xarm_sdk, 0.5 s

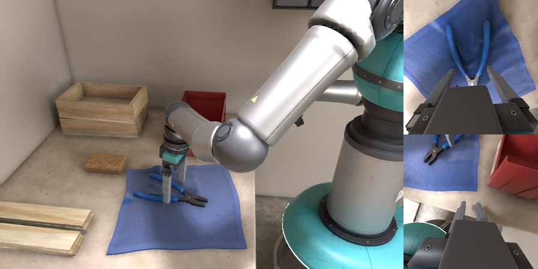R 314 102 65, 27 42 -87, 83 -56 -1, 24. L 339 348 36, 9 5 -99, 50 -87 0, 80. Camera -259 715 647, 67 -52 -54, -61 -79 0
right.set_servo_cartesian([313.8, 101.5, 65.1, -179.4, -30.0, 55.8])
right.set_gripper_position(250)
left.set_servo_cartesian([338.6, 347.8, 35.6, 179.8, -6.0, 29.8])
left.set_gripper_position(850)

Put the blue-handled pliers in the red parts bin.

right.set_servo_cartesian([313.9, 101.5, 65.0, -179.4, -30.0, 55.8])
left.set_servo_cartesian([338.6, 348.2, 22.8, 179.8, -6.1, 29.8])
